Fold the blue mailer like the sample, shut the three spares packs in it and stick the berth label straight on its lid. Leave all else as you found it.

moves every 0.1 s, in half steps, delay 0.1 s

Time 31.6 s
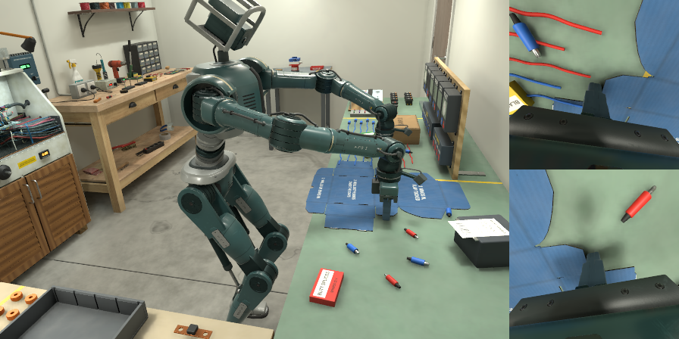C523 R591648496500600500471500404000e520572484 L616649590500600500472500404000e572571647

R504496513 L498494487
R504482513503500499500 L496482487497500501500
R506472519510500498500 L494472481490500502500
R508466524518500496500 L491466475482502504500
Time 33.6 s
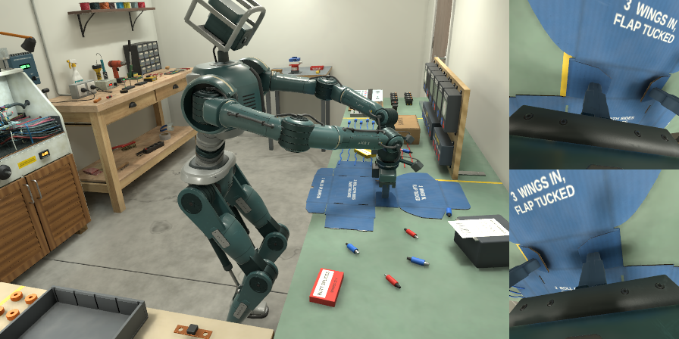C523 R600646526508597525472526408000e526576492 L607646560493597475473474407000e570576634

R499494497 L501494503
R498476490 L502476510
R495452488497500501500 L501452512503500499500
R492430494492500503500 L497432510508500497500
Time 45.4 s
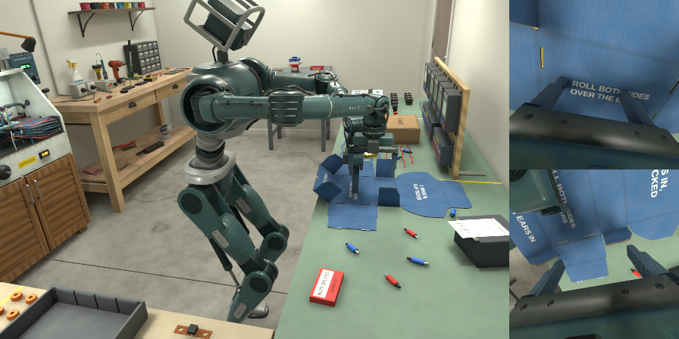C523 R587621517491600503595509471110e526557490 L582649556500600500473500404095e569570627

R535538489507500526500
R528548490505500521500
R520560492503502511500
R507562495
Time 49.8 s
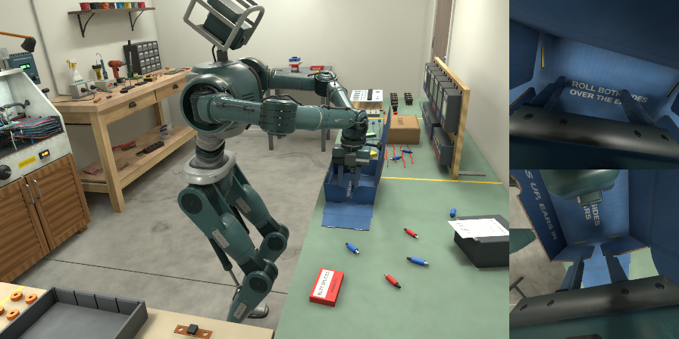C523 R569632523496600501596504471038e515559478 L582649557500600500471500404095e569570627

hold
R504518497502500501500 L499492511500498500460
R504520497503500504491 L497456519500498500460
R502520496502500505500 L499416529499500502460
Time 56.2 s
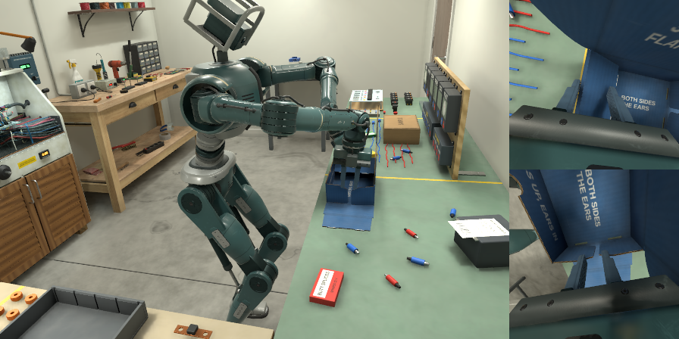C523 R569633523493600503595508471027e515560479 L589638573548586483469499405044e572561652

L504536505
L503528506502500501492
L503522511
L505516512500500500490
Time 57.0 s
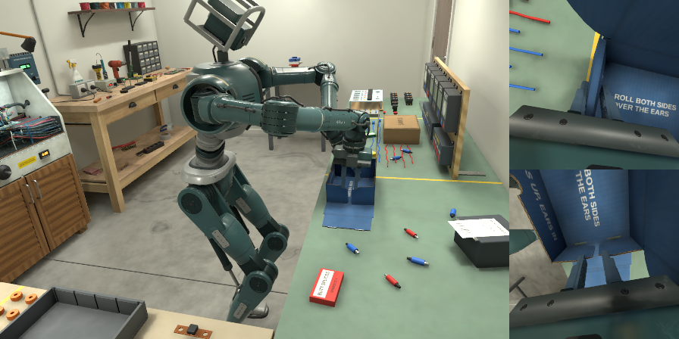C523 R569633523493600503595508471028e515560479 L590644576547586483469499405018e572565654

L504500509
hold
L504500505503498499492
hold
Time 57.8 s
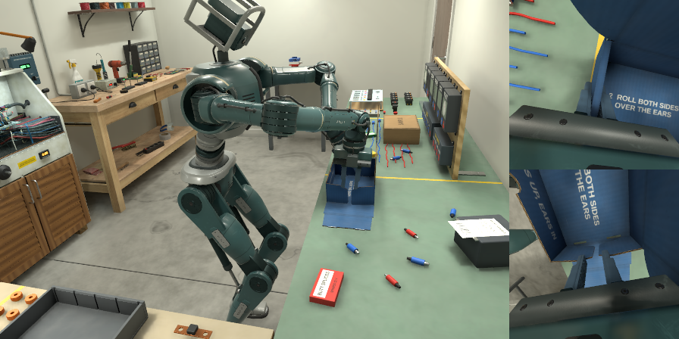C523 R569633523492600503595509471028e516560479 L591644577548586484469499405010e572564654

R496518500502500513500 L502522501502500501506
R496518500502500513500 L503528499
R496518498503500508497 L502532501
L502530501
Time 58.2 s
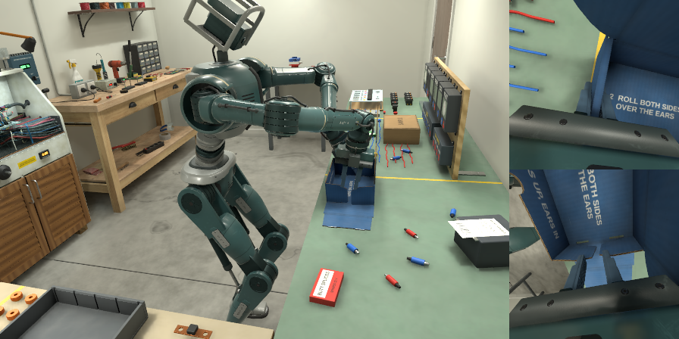C523 R569633523486599505595514471026e517561481 L591646578548586485470500405010e572566654

L502534501
L503538499
hold
hold
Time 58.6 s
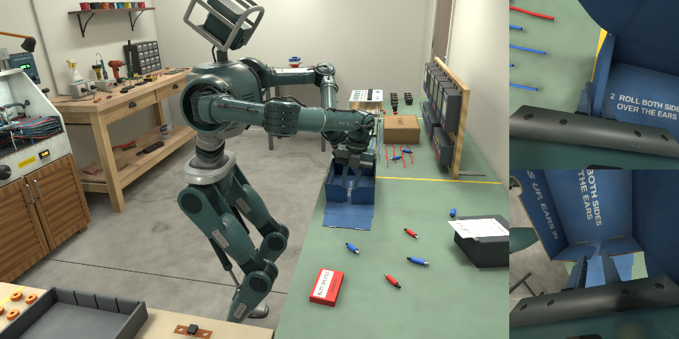C523 R569633523487599505595514472026e517561480 L590647578546587485470500405009e572566653

hold
L504538500
L504542500
hold
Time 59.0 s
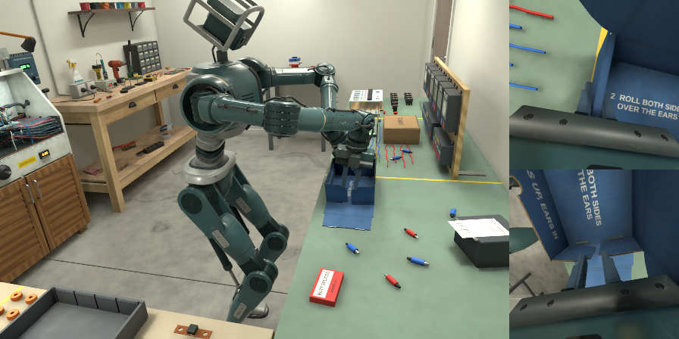C523 R569633523487599505595514472026e517561480 L590647578546588485470500405010e572566653

L505542498
hold
R494518499
R492516498500502504474
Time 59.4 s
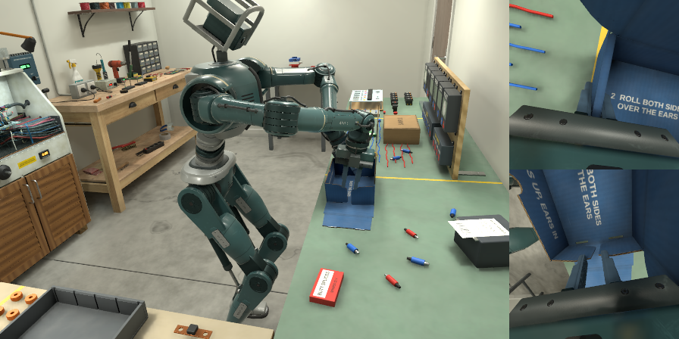C523 R569633523487599505595514471026e517561480 L590647578546588486470500405009e572566653

R483500485495518493500 L505534498
R469480468489540478500 L505524498
R468474454489560478500 L506514501
R476480451495570488500e445482463 L506506501
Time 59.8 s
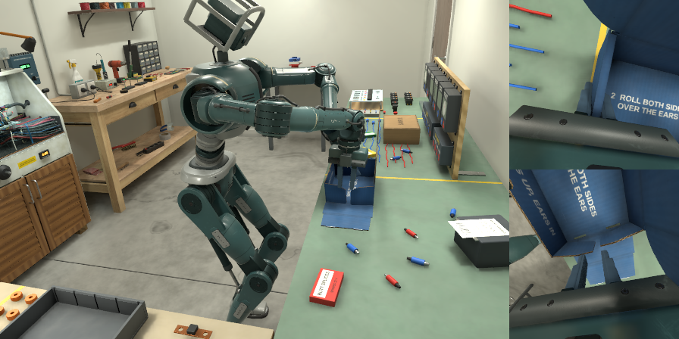C523 R564629518499600500585501448026e508558473 L590647577545588485469500405010e572566653

R478492446499572497500e454490472 L505504498
R478498442500572500500e453494473
R476506438500574500500e456500477 L503506499
R480510438500574500500
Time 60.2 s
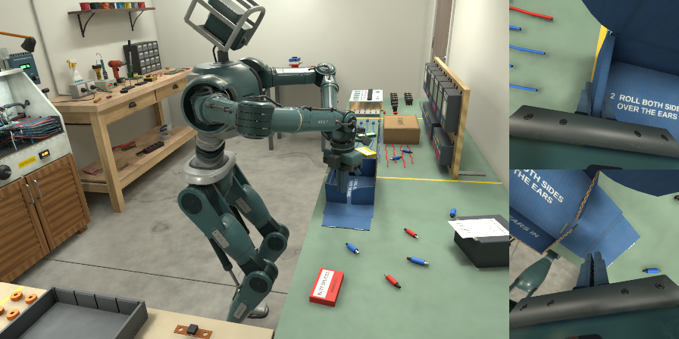C523 R559629506501600500546500411000e498557467 L591647577546587485469500405009e572566654

R484518435500572500500
R486526432500572500500
R489534434500572500500
R492542442500572500500e483514493
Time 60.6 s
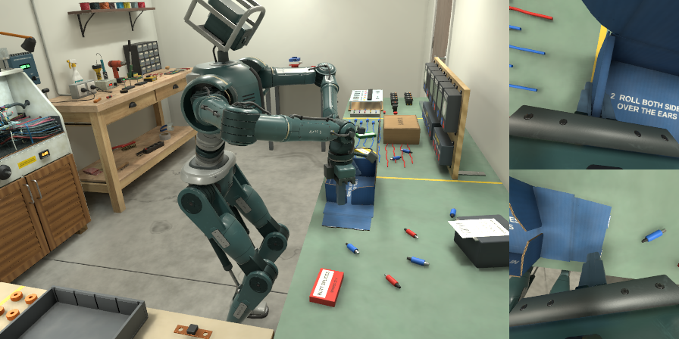C523 R556634492501600500494500400000e490559464 L591647577546587485469500405009e572566654

R495554457500554500500e495516497
R498566470500530500500e502520501
R498566481500512500500
R501554494
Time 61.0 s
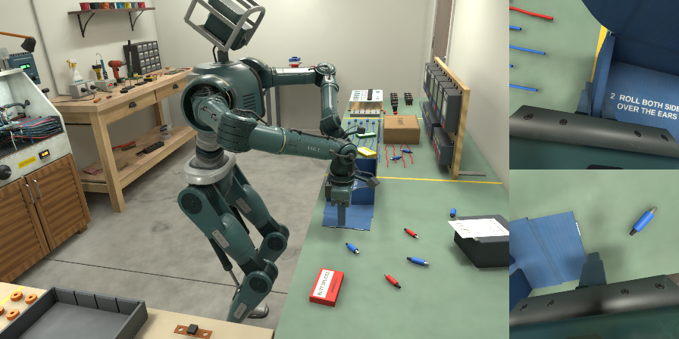C523 R555646484500600500467500405000e489563463 L591647577546587485469500405009e572566654

R500532500
hold
hold
R510508507
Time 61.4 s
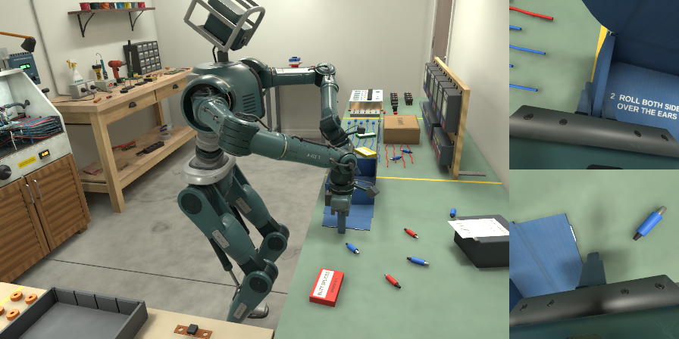C523 R555649484501600500467500406000e490564464 L591647578546587485469500405009e572566654

R518506514500496500500
R521506520
R515506519
R510506516
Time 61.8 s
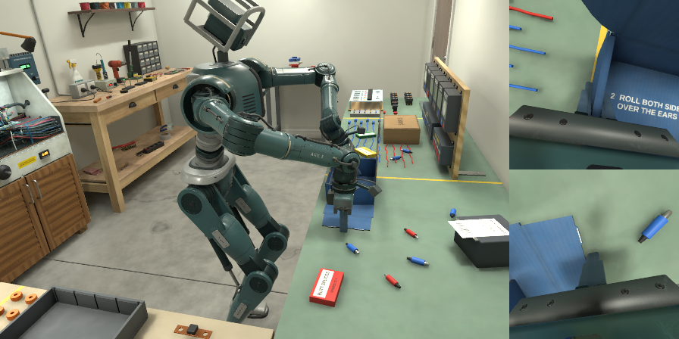C523 R557649486500600499468499405000e493565465 L591647577546587485469500405009e572566654

R507504513
R504498509
R504490509
R504482509
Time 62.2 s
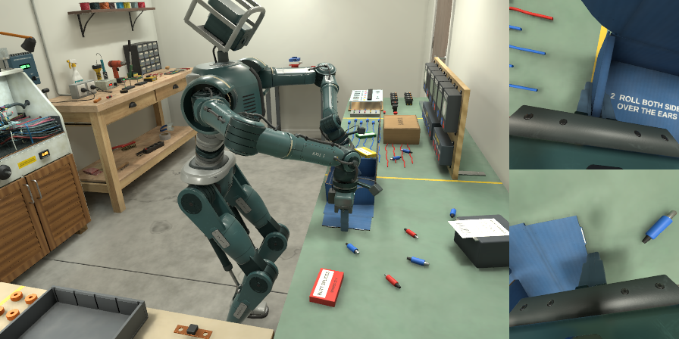C523 R558648487500600499468499405000e493565465 L591647578546587485469500405009e572566654

R503476511
R504470513
R507462517
R509452522e505478503
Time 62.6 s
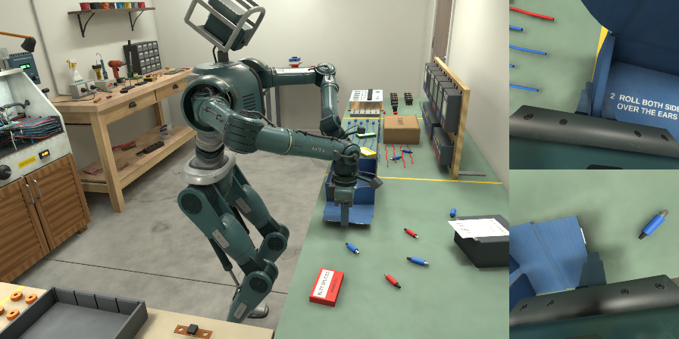C523 R558642488500600499468499405000e493563465 L591647578546587486469500405009e572566654

R510444528
R511440535
R513440540
R515442546
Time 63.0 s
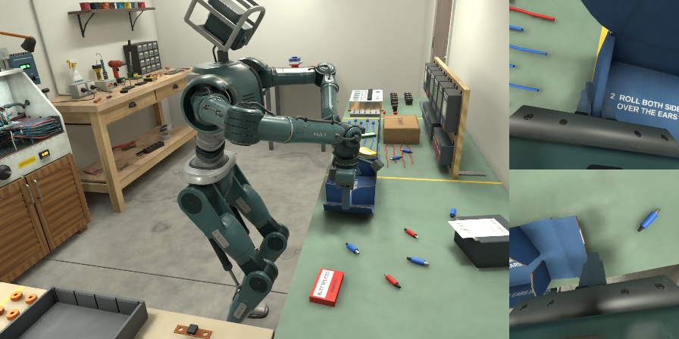C523 R560630494500600499468500405000e494558465 L591647578546587486470500405009e572566654

R514446550
R518452552500500500500
R515466549e531478518
R510500532
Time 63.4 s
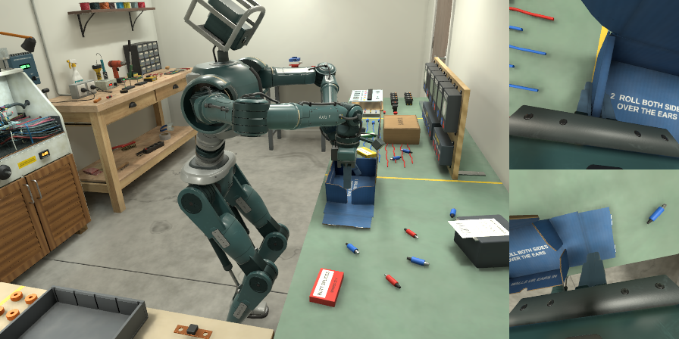C523 R563621505500600500468500405000e500554468 L591647578546587485469500405009e572566654

R504530513
R506528514501500498500
R511506526500500496510
R516486538498500487506
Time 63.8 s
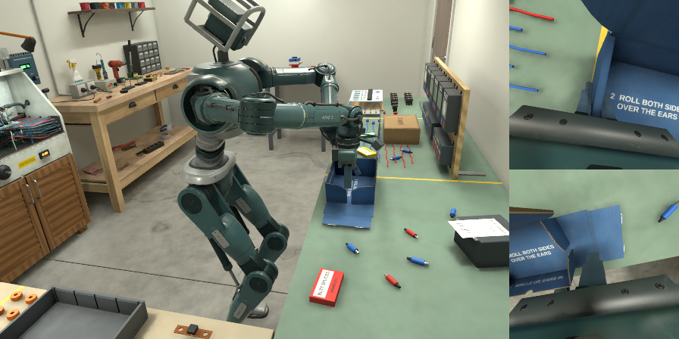C523 R565624509502600499468500405001e503555470 L591647578546587485469500405009e572566654

R522480541494500481513
R524484541492498476500
R524490540491498473521
R522500536491500473500e513494509
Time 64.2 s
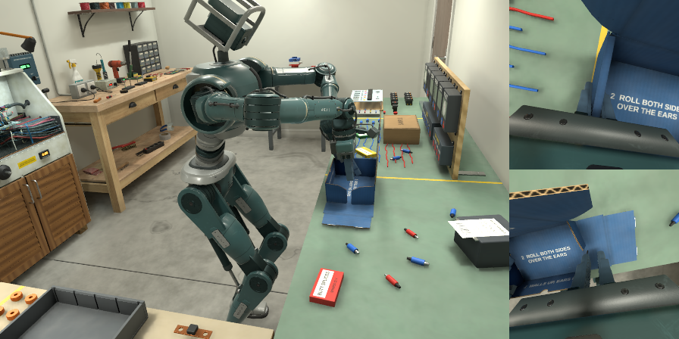C523 R569621517518598494469500405022e506553472 L591647578546587485469500405009e572566654

R521510533491500473520e515496510
R518520525493500474500e513502509
R517524520493500474520
R514530512493500474500
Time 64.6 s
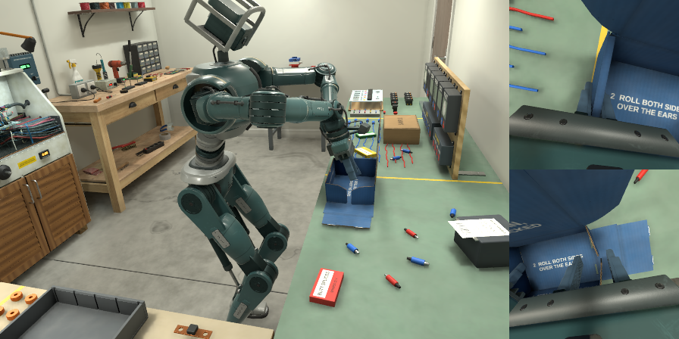C523 R574624523537592488469500405051e509553474 L591647578546587485469500405009e572566654

R512534508494500477513
R508534506497500485500
R507530508497500492496
R507526513
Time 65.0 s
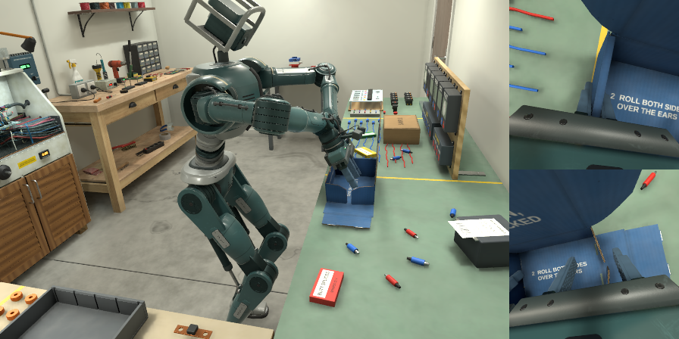C523 R575631525547587484468500405064e511558475 L591647578546587485469500405009e572566654

R509524514500500500484
R506524510
R503526504500500500480
R500530500
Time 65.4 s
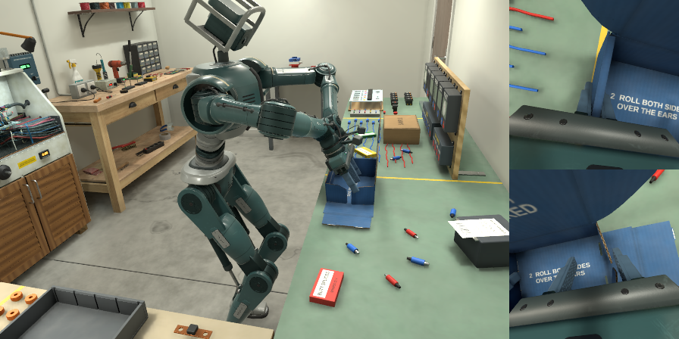C523 R577636527548587484468500405059e514562477 L591647578546587485469500405009e572566654

R499534497500500500481
R500532496e502512501
R498528495500500500492e500510500
R497518492e498506499
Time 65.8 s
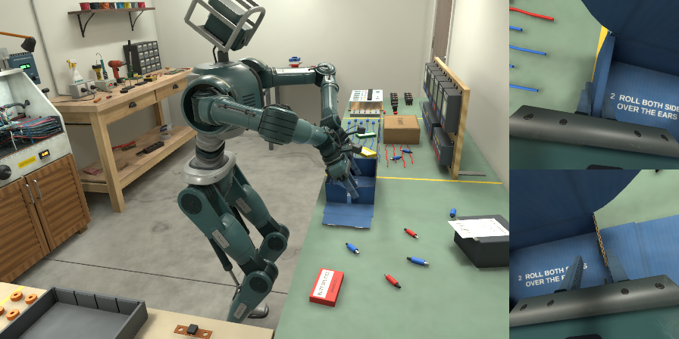C523 R577642526548586484468500405033e514565478 L591647578546587485469500405009e572566654

R494514490500500500490
R495510488
R494506490502500501489
R494504490
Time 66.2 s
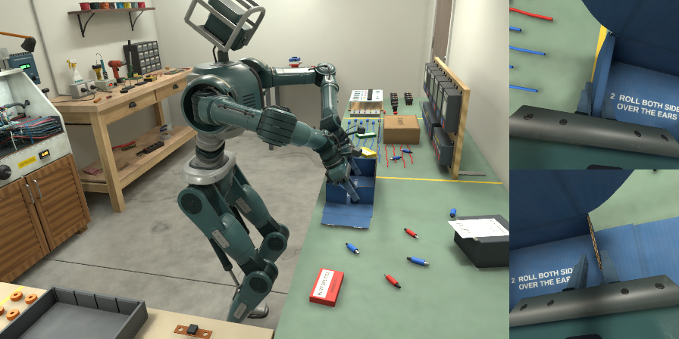C523 R576644523548586484469500405015e513565476 L591647578546587485469500405009e572566654

R495502493
hold
hold
R497500501500500500494
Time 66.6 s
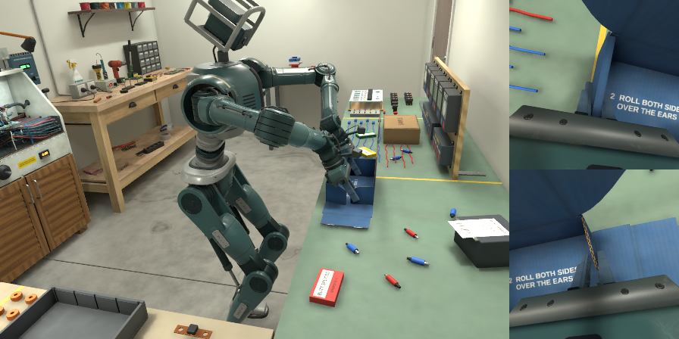C523 R576644522548586484469500405014e512565476 L591647577546587485468500405009e572566654

hold
hold
hold
R494468503500500500507
R487434507501500503494
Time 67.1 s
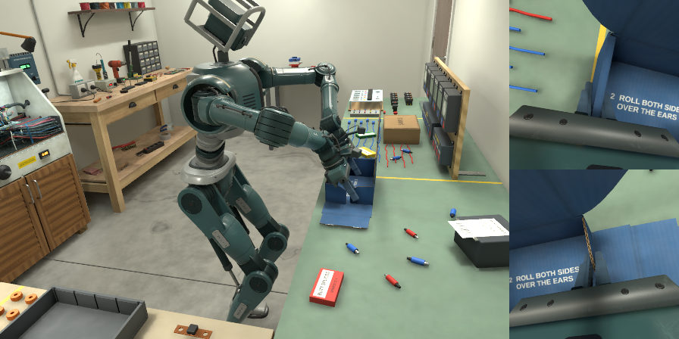C523 R575643522548586484469500405006e511564475 L591647577546587484468500405009e572566654

R478414500501500507500e478448486
R466422487505502516500e470446484
R460450468510502537500
R458482456515502553500
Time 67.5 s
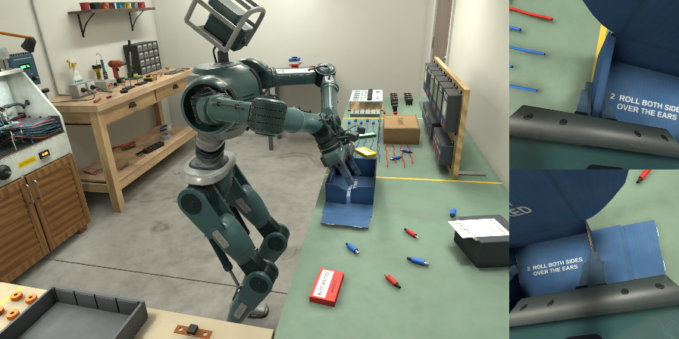C523 R569627522540591487468500405000e505554471 L591647577546587485469500405009e572566654

R459508454519502559500
R461528462517502554500
R472556492512502533500
R488574528
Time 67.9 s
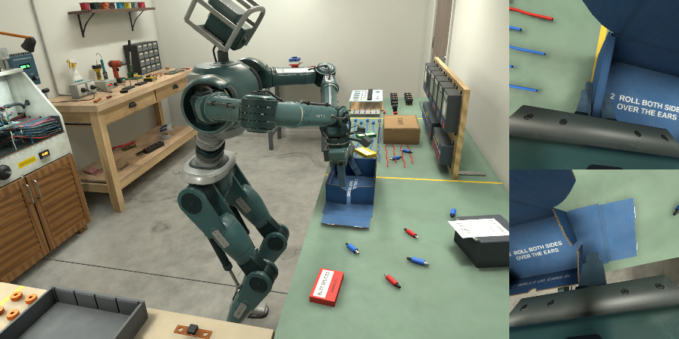C523 R561629514502600499467500406000e503556470 L591647577546587485469500405009e572566654

R508556558e551520533
R521524572500500500500 Le500502496
R524504567
R515500544
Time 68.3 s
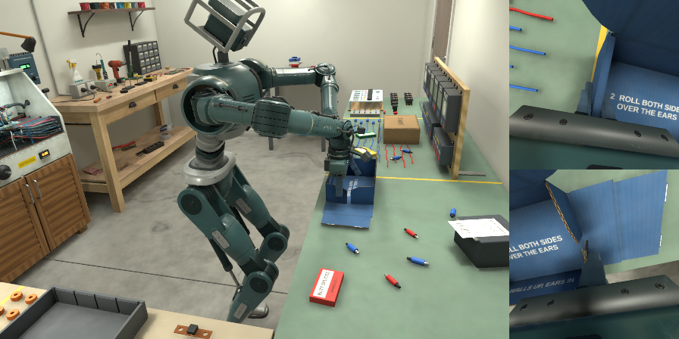C523 R563639526500600500467500406000e514558478 L591647578546587485469500405009e572565653

R497500492
R485494443
R479492406
R480492391
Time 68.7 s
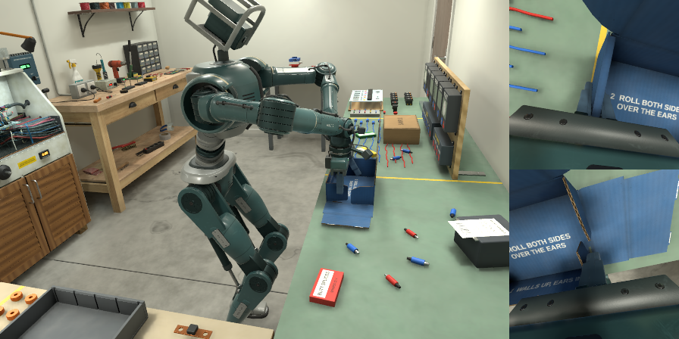C523 R561638521500600500467500406000e508558473 L591647578546587485469500405009e572565653

R484492383
R488494384
R486502384
R481516393e448502480
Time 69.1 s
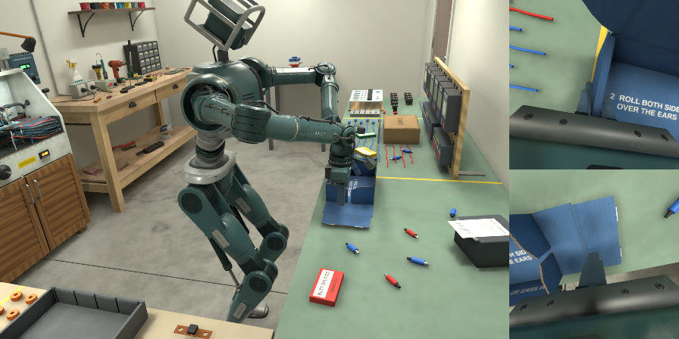C523 R558636497501600501467501406000e493559465 L591647578546587485469500405009e572565653

R484540426e470508489
R493558462
R497558485
R500544496
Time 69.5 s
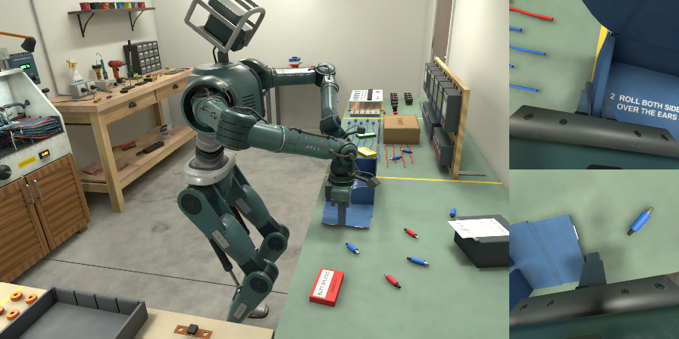C523 R555646483500600501467501406000e489562463 L591647578546587485469500405009e572566654

R500524500
hold
hold
R508508515
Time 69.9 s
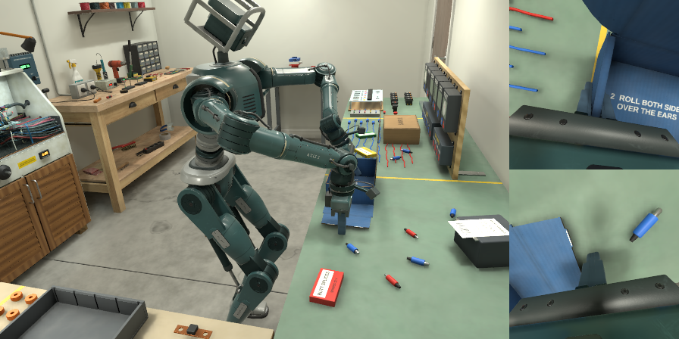C523 R555649483501600500467500406000e490563464 L591647578546587485469500405009e572566654

R515506528
R518506534
R511506526
R506506519
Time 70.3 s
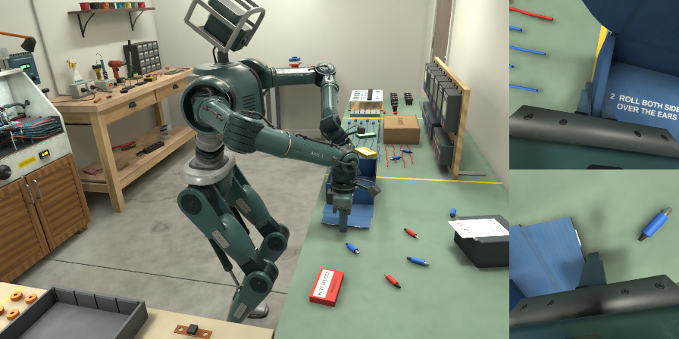C523 R557649487500600499467499406000e493563465 L591647578546587485469500405009e572566654

R504506513
R503500511
R503492511
R505482512
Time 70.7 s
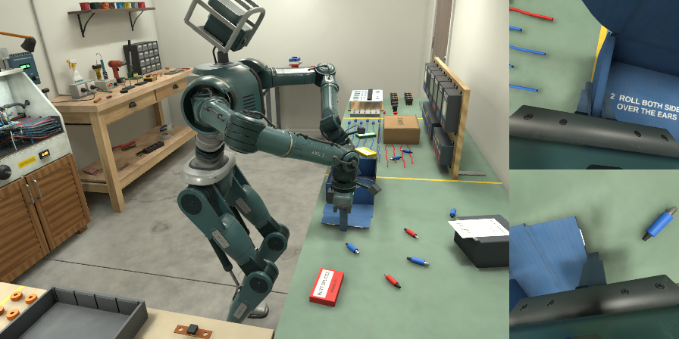C523 R557648487500600499467499406000e493563465 L591647578546587485469500405009e572566654

R504476513
R504470513
R505464516
R508454520e505478503
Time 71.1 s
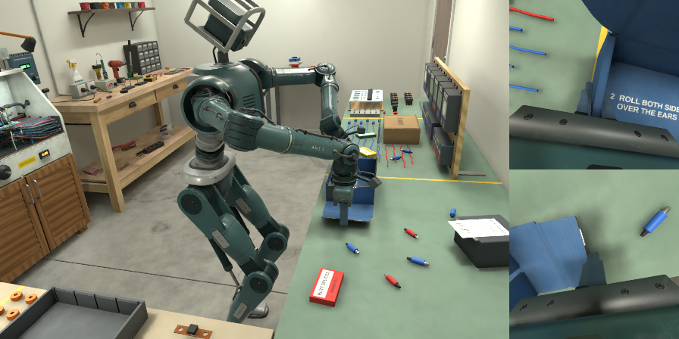C523 R558642489500600500467500406000e493561465 L591647578547587485469500405009e572566654

R509444525500500500500
R511440531
R513440536
R515442544
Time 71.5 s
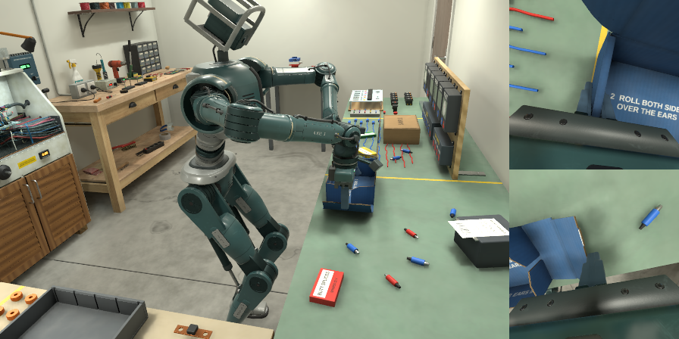C523 R560631495500600499467500406000e494556466 L591647578547587485469500405009e572565653

R517446549
R518454552
R518468548e527480517
R511502531e522490514
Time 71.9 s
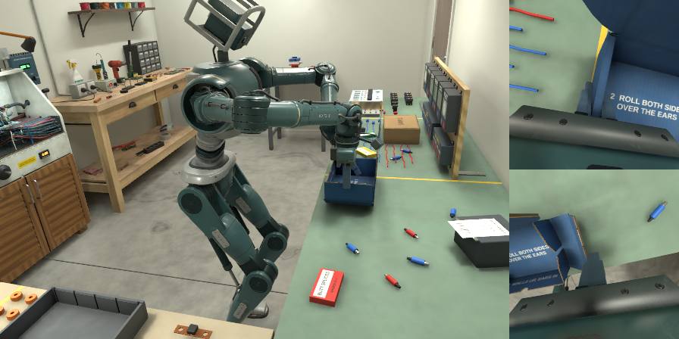C523 R563621505500600500467500406000e500552469 L591647578547587485469500405009e572565653

R505532512
R506528514501500498500
R511506526500500496510
R516488538497500489506
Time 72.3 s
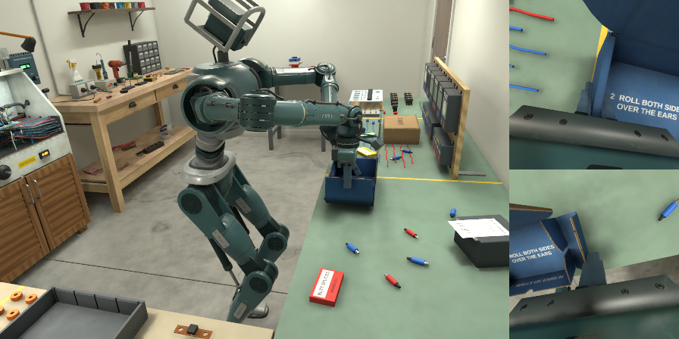C523 R565624509502600500467500406000e503553470 L591647578547587485469500405009e572566654

R522482541494500481514
R525484542493500474500
R526492541491500473521
R526502536491500473500
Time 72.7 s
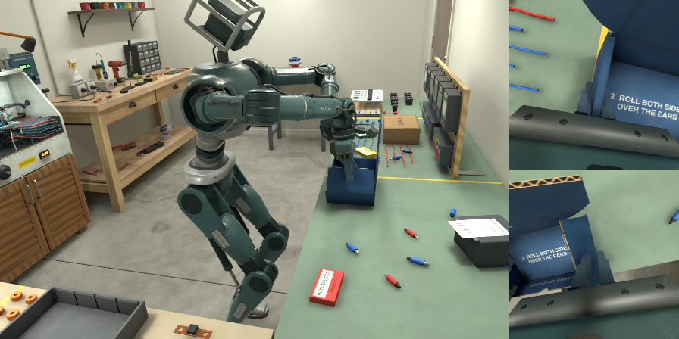C523 R569621518518598494467500406022e506551473 L591647578547587486470500405009e572566654

R525512531491500473520
R520522526491500473500
R518528518491500473520e517510511
R515534510491500475500e514514507
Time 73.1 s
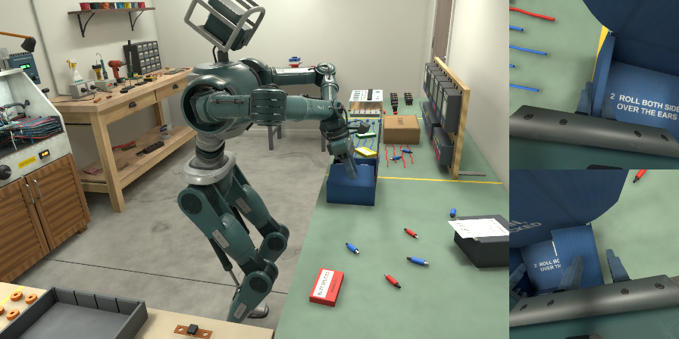C523 R573624523536592487467500406051e509552475 L591647578547587485470500405009e572566653

R511536506491500478513e512516506
R509538505495500484500
R507534508497500492497
R508530511
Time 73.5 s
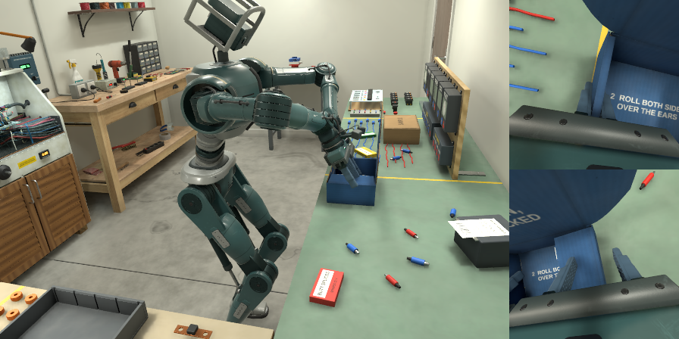C523 R575631525548586484467500405060e512556476 L591647578547587486470500405009e572566653

R510526512500500500488
R507526508
R503528504500500500492
R500534500
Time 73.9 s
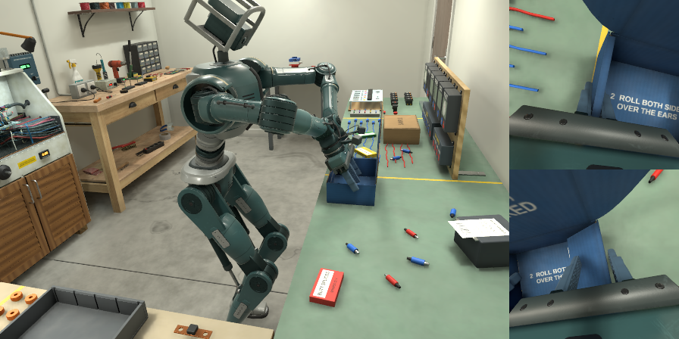C523 R577636527548586484467500405044e514559478 L591647578547587485470500405009e572566653

R500538496499500502497
R499534493
R497532492499500502492
R497524489
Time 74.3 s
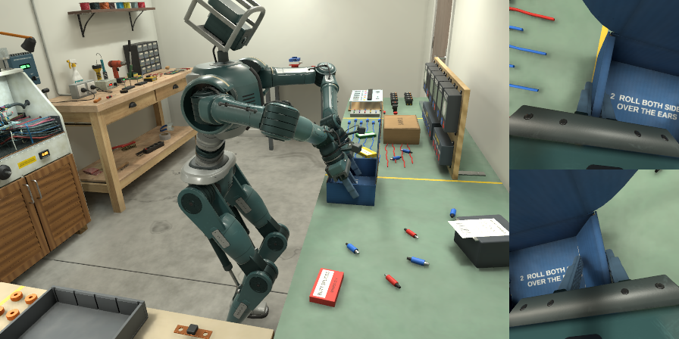C523 R576642526548586483467500405035e515563478 L591647578547587485470500405009e572566653

R497518489502500501490
R497508485500502500490e496494495
R497504485500500500490e494492495
R497502485499500502490e494496495
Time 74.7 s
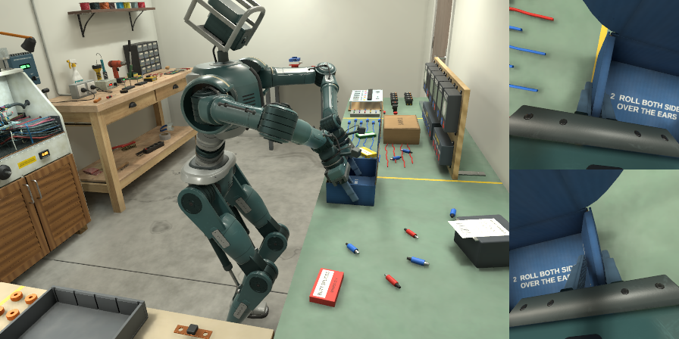C523 R576644525548586485468502405026e513563477 L591647577546587485469500405009e572566653

R497500485496502503490e496500495
R498500487496502503490
hold
hold
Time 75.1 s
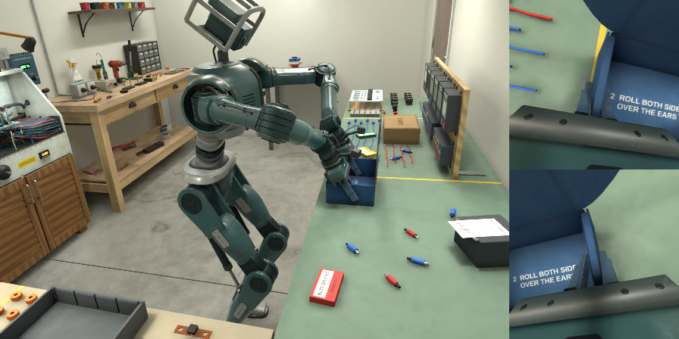C523 R575644523548587485468502405020e512563476 L591647577546587485469500405009e572566653

R501502494495500502490
R501502494495500502490
hold
R500504496497502501500
